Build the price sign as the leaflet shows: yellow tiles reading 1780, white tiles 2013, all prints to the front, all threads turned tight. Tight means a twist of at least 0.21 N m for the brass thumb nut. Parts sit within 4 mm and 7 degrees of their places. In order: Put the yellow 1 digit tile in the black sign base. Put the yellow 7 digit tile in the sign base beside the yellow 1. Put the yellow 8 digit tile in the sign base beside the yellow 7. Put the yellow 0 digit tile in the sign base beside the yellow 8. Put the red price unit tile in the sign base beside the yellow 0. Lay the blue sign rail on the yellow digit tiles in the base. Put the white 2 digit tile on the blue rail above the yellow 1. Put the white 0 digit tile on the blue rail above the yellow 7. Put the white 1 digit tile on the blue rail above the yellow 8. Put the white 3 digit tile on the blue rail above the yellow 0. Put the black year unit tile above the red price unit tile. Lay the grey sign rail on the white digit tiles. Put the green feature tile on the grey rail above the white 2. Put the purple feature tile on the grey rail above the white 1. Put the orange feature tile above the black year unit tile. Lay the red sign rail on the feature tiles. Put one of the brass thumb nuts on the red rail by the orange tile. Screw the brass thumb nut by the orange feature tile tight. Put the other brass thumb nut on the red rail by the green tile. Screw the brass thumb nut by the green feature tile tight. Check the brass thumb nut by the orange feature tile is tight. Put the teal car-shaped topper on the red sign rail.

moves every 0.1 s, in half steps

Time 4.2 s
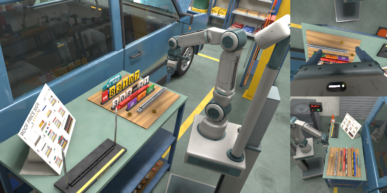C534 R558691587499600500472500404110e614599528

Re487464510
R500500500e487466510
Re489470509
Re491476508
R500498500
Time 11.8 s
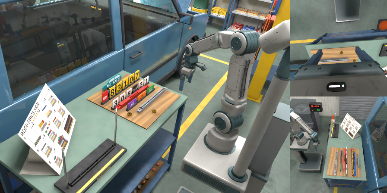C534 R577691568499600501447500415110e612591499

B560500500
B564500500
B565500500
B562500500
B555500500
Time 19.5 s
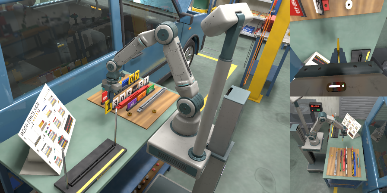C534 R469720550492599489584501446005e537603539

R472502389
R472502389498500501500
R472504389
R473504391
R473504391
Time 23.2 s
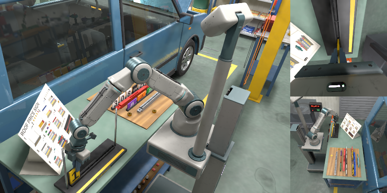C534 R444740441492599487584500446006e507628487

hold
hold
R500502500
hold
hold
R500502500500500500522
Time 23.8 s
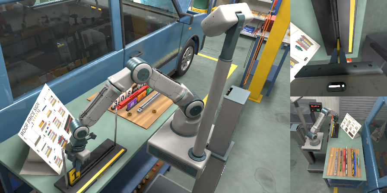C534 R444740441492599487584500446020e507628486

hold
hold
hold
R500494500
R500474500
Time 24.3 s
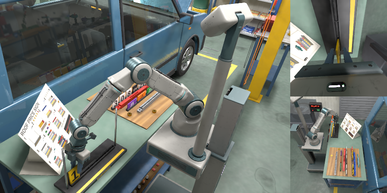C534 R444739441492599487584500446028e507628486

R501450506
R506430527
R512428553
R516446585
R520468606502500499500
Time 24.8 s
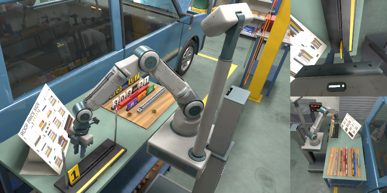C534 R447724454491599488584501446028e514618495

R523484613
R523490613503500498500
R524496615
R523498618503500496500
R525500617504500495500
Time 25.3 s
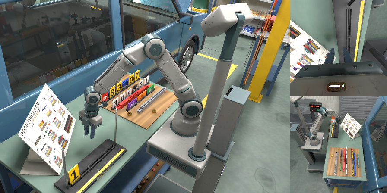C534 R453723484493599490584500446028e521609510

R524500615505500497500
R525500614505500497500
R526500616
R526500616503500498500
R528500615505500497500
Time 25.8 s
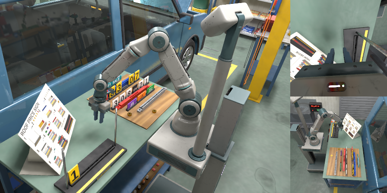C534 R460723514495600493584501446028e527605522

R530500614505500497500e518492531
R528500615505500497500
R530502614505500497500
R530502614505500497500
R530500614505500497500
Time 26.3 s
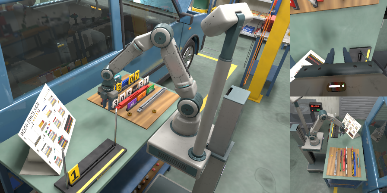C534 R468723543497600498584501446028e532604532

R531500616505500497500
R531500616505500497500
R530500614505500497500
R530500614505500497500
R530502614505500497500
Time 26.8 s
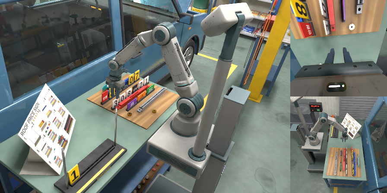C534 R477723573500600502584501446028e535605543

R530502614505500497500
R530500614505500497500
R530500614505500497500
R530500614505500497500
R528500615505500497500
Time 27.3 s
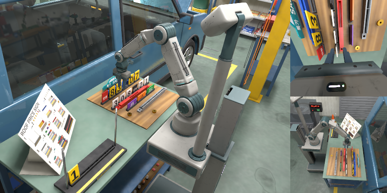C534 R485723603503600506584501446028e536610555

R530500614505500497500
R531502616
R531502616503500498500
R530502614505500497500
R529500612e499540547
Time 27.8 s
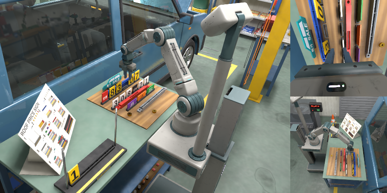C534 R493724633506599509584500446028e538619569

R529500612503500498500
R530502614503500498500
R530504614503500498500
R530506614504500500500
R530510614504500500500
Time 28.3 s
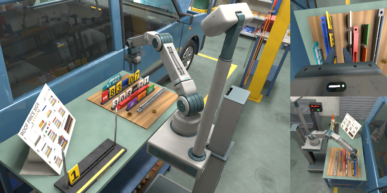C534 R501724662507599512584500446028e539633583

R529514612
R527524604
R522534591
R516540560
R507536533
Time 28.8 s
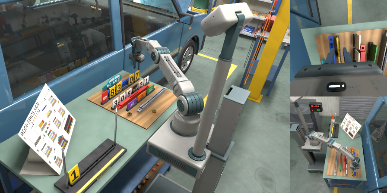C534 R507731683507599512584500446028e540660598

R502518512
R500506504502500499500
hold
hold
R500524500
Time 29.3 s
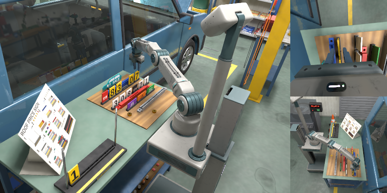C534 R507734685507599513584500446028e540664599

R500546500
R500548500
R500528500
R500512500
hold
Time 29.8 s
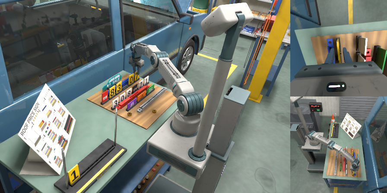C534 R507742685508599512584500446028e540668599

hold
hold
R500500500502500499472
R500500500
hold
hold
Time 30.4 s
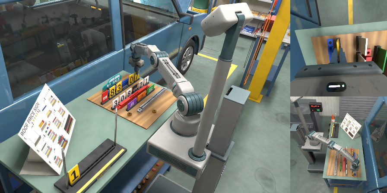C534 R507743685508599513584500446005e539668599

hold
hold
R500474500
R503446498
R520426482
R535426460
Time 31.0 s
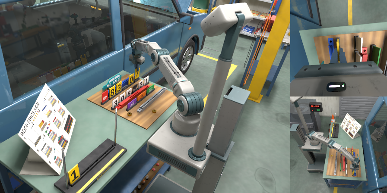C534 R509734684508599513584500446005e541660598

R523436432
R498452407498500501500
R476468392
R470476390
R469480391
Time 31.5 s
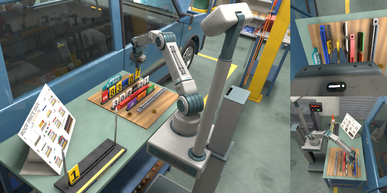C534 R508722661507599513584501446005e543630583

R467484392
R465486393
R467488392
R467490392
R466494391
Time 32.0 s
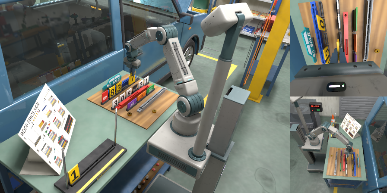C534 R499719633507599513584501446005e541615566

R466498391
R467500392
R467502392
R467502392
R469504391
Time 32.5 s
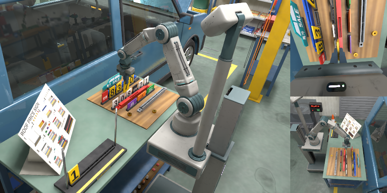C534 R490719605507599513584501446005e538608552

R467502392e487484445
R467504392
R467504392
R469504391
R469502391
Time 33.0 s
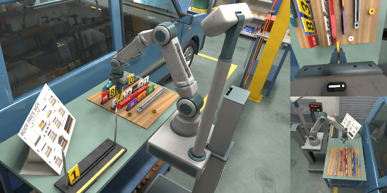C534 R482720580507599513584501446005e535604539

R469504391
R467504392
R467504392
R469504391
R469504391
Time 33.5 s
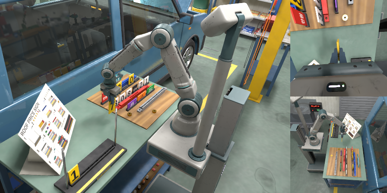C534 R472721548507599513584501446005e531604529

R469504391
R470504390
R470504390
R473504391
R473504391
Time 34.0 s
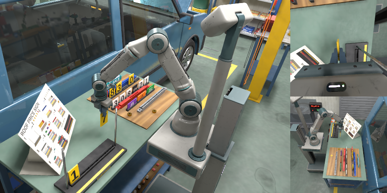C534 R464722520507599512584501446005e525606518

R477504389
R477504389
R479504390
R481504389
R483506388
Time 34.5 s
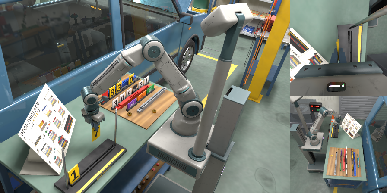C534 R459723494507599512584500446005e519611507

R483508388
R484510390
R482514391e476536438
R483524392
R485534400
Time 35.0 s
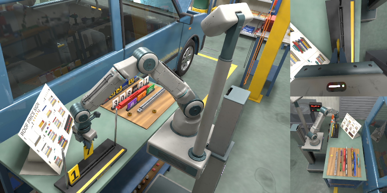C534 R454726465508599512584500446005e512620491

R489542428
R493540458
R497526483
hold
R500500500
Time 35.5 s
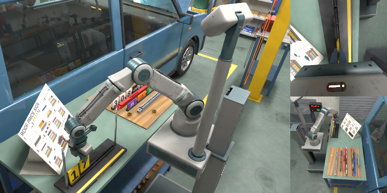C534 R451735451507599512584500446005e508628485

hold
R500500500500500500508
R499502498
R498506497
R498510497
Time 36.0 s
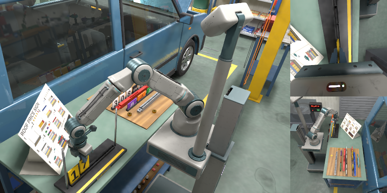C534 R451735451507599512584500446005e508629484

R499512498
R500512500
R500510500
R500510500
R500510500
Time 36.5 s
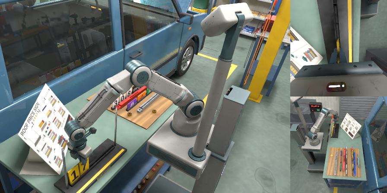C534 R451738451507599512584500446006e506630484

R500512500
R500510500
R500506500
hold
hold
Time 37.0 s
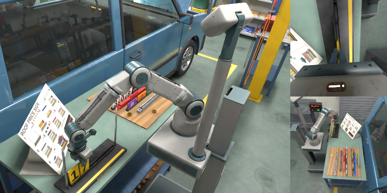C534 R451740451507599512584500446006e506631483

R500500500500500500523
hold
hold
hold
R501498502
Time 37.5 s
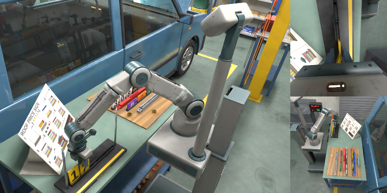C534 R451740451508599512584500446029e506631483

R501482502
R501460502
R500438516
R503426537
R505436570
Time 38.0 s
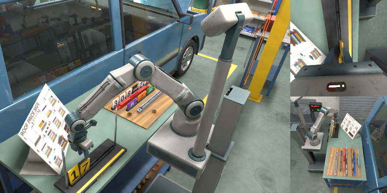C534 R451727456507599512584500446029e510625487

R508456596498500501500
R507476611
R509488614498500501500
R509494614498500501500
R509496614498500501500
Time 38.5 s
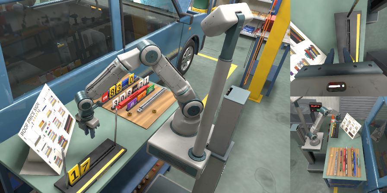C534 R454722484506599510584500446029e516614502

R509498614498500501500
R509500614498500501500
R509500614497500502500
R509500614
R509500614498500501500
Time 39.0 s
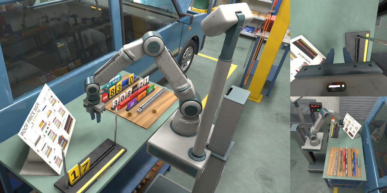C534 R456722514505600508584500446029e521609517

R508500612497500502500
R508500612
R509500614497500504500
R509500614
R509500614497500502500
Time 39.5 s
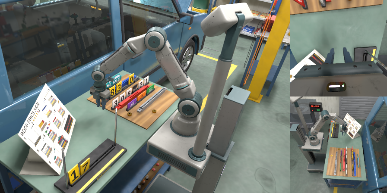C534 R459722544503600506584501446029e525608530

R508500612
R508502612497500502500
R510502611
R509502614498500501500
R509502614498500501500
